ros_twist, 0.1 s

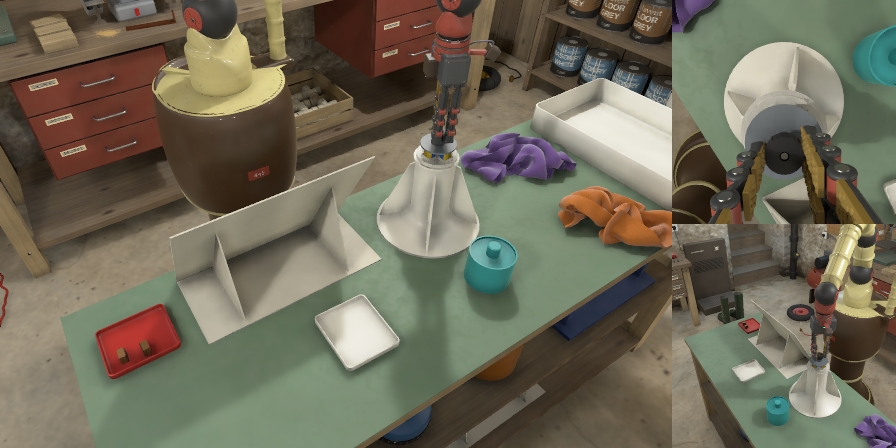R 562 289 1046, 0 0 -100, 91 -41 0, 31. Camera 1241 -362 1637, -63 36 -68, 51 86 -2

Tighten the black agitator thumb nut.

twist: {linear: {x: 0.000, y: 0.000, z: 0.000}, angular: {x: 0.00, y: 0.00, z: -0.11}}
gripper: {position: 0.043}
